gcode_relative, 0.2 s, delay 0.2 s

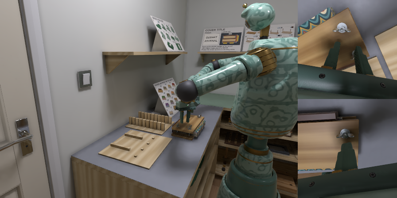R 416 -88 100, 1 0 -100, 21 -98 1, 0. L 387 135 106, 2 -1 -100, 63 78 0, 30. Base. Camera 42 1115 507, 50 -83 -25, -85 -52 0

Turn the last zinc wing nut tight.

T1 G91 G1 X0.0 Y0.0 Z0.0 A0.0 B0.0 C0.0 S0.3
T2 G91 G1 X-0.6 Y-0.4 Z-0.1 A0.1 B-0.2 C1.1 S0.4
